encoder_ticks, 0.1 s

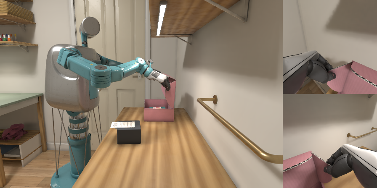R joints 77 39 -68 105 26 -80 125, 648 -168 225, 51 45 -74, 65 -76 -1, 0, tips 16 38 124, 22 51 126, 4 50 125. L joints 77 34 -69 105 21 -91 133, 642 162 226, 58 -36 -73, -51 -86 2, 0, tips 15 -37 124, 21 -50 126, 5 -53 125. Torso joints 261. Base. Camera 551 -1184 378, -6 98 -19, 100 6 0
2922,2492,1276,3242,2339,1139,3471,0,16,38,124,22,51,126,4,50,125,2926,2432,1267,3240,2288,1008,3564,0,15,-37,124,21,-50,126,5,-53,125,261,0,0,2048

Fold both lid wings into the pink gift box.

2924,2490,1276,3241,2344,1141,3467,0,20,65,112,19,30,116,5,43,121,2927,2407,1263,3240,2275,969,3587,1,18,-44,123,20,-42,122,5,-49,122,261,0,0,2048
